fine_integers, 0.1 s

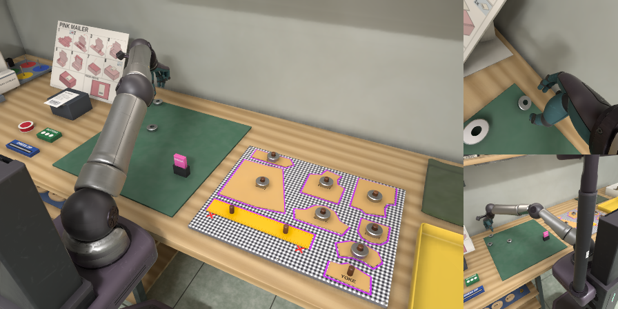R 760 351 86, 1 0 -100, 97 25 1, 59, tips 15 9 124, 23 83 125, 7 84 125, -10 40 66, -21 39 60. Base. Camera -257 -519 746, 70 36 -61, 45 -89 -1
75989,35072,8597,19177,24818,46,5932,1465,922,12434,2339,8316,12521,667,8392,12547,-976,3998,6623,-2106,3930,5953,0,0,0

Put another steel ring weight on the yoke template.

75933,35350,8455,19153,24819,7,5923,1428,893,12436,2339,8290,12523,669,8409,12547,-978,4001,6638,-2077,3933,5955,0,0,0
